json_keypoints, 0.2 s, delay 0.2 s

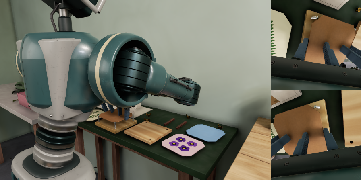R 370 104 65, 22 24 -94, -5 -97 -26, 38. L 377 215 65, 21 -31 -93, -4 -95 31, 39. Base. Camera -304 -538 434, 75 62 -25, 64 -77 -2
{"right": {"points": [343.3, 75.1, 178.8, 371.4, 131.9, 72.9, 368.7, 75.8, 58.0]}, "left": {"points": [352.3, 252.2, 175.9, 375.8, 186.8, 73.7, 378.1, 242.5, 55.4]}, "base": [0.0, 0.0, 0.000]}

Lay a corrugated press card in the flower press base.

{"right": {"points": [342.4, 76.7, 158.2, 370.5, 134.8, 53.0, 368.1, 79.8, 37.6]}, "left": {"points": [351.6, 248.6, 153.4, 375.1, 182.1, 52.1, 377.3, 236.7, 33.3]}, "base": [0.1, 0.0, 0.000]}
